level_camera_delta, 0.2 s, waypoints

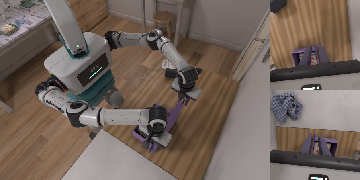R 0 766 223, -11 99 -11, -79 -2 62, 26. L 187 765 462, 9 99 13, 78 1 -62, 26. Base. Camera 1728, -8 81 59, 100 10 0

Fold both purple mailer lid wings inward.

R508504509500500500500 L494503491500501500500 B500500500
